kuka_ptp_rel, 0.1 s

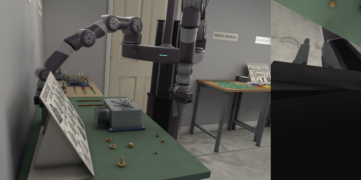R joints 21 92 18 29 0 42 15, 530 -364 16, -1 0 -100, -58 -81 0, 33. L joints 9 24 75 95 0 -14 148, 245 218 101, 0 0 -100, -39 -92 0, 32. Torso joints 907. Base. Camera 1172 485 426, -85 -47 -23, -50 86 8

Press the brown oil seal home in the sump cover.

R: PTP_REL {A1 0.00, A2 -2.86, A3 1.59, A4 1.81, A5 0.00, A6 -0.55, A7 0.00}
R: GRIP(0.0)
